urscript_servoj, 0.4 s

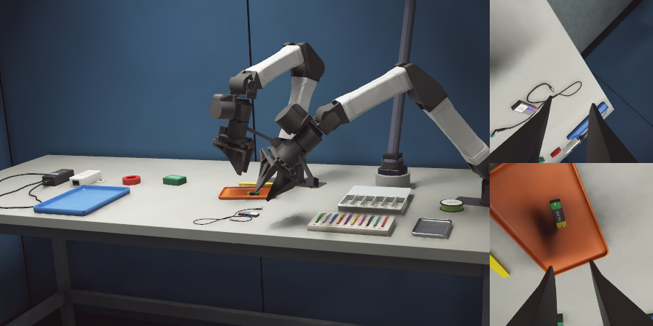R joints -19 -20 130 61 102 59, 250 -365 79, 9 -26 -96, 98 19 4, 38. L joints 51 40 75 18 84 -74, 467 -158 88, 39 -64 -67, 63 -34 69, 41. Camera 1815 688 527, -81 -54 -22, -54 84 -5
servoj([-0.3311, -0.3558, 2.2651, 1.0567, 1.7863, 1.0345]) # right
rq_move(126) # right
servoj([0.8831, 0.6895, 1.3040, 0.3107, 1.4629, -1.2919]) # left
rq_move(117) # left

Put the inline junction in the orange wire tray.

servoj([-0.3678, -0.3431, 2.1642, 1.1449, 1.7744, 0.9972]) # right
rq_move(116) # right
